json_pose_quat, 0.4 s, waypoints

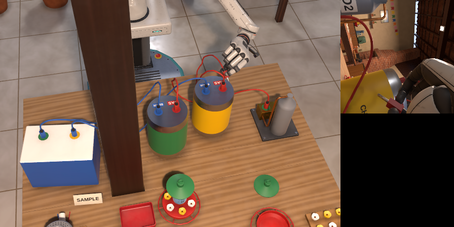R 625 325 186, 44 -79 -42, 76 7 64, 4, tips 30 48 154, 26 83 156, 9 64 89, -14 61 79, -31 59 72. Base. Camera 1821 -163 1563, -59 13 -79, 19 98 1
{"arm": {"position": [0.625, 0.325, 0.186], "rotation": [0.532, 0.676, 0.504, -0.074], "gripper": 0.004, "thumb": [0.030, 0.048, 0.154], "index": [0.026, 0.083, 0.156], "middle": [0.009, 0.064, 0.089], "ring": [-0.014, 0.061, 0.079], "little": [-0.031, 0.059, 0.072]}, "base": [0.000, 0.000, 0.000]}

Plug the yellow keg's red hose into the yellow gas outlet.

{"arm": {"position": [0.672, 0.422, 0.181], "rotation": [0.548, 0.524, 0.641, -0.120], "gripper": 0.000, "thumb": [0.032, 0.074, 0.140], "index": [0.030, 0.062, 0.144], "ring": [-0.015, 0.061, 0.079]}}
